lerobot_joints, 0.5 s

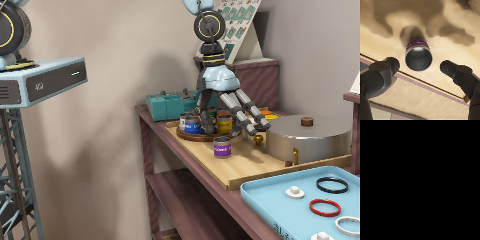R joints -22 37 -10 123 11 19 38, 600 111 90, 6 -4 -100, 82 -56 7, 59, tips 0 -42 176, 30 125 157, 0 40 178, -30 125 157. Torso joints 562. Camera 700 -926 402, -20 95 -26, 98 18 -7
{"j1.pos": -21.9, "j2.pos": 36.6, "j3.pos": -10.5, "j4.pos": 122.7, "j5.pos": 10.8, "j6.pos": 18.6, "j7.pos": 37.7, "grip.pos": 39, "thumb_x.pos": 0.0, "thumb_y.pos": -42.4, "thumb_z.pos": 175.5, "index_x.pos": 30.3, "index_y.pos": 124.8, "index_z.pos": 157.0, "middle_x.pos": 0.0, "middle_y.pos": 40.3, "middle_z.pos": 178.0, "ring_x.pos": -30.3, "ring_y.pos": 124.6, "ring_z.pos": 157.1, "t1.pos": 561.9}

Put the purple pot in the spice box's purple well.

{"j1.pos": -21.9, "j2.pos": 38.6, "j3.pos": -10.3, "j4.pos": 122.2, "j5.pos": 11.0, "j6.pos": 17.5, "j7.pos": 37.8, "grip.pos": 39, "thumb_x.pos": 0.0, "thumb_y.pos": -42.4, "thumb_z.pos": 175.6, "index_x.pos": 30.3, "index_y.pos": 124.8, "index_z.pos": 157.2, "middle_x.pos": 0.0, "middle_y.pos": 40.2, "middle_z.pos": 178.1, "ring_x.pos": -30.3, "ring_y.pos": 124.4, "ring_z.pos": 157.2, "t1.pos": 561.9}
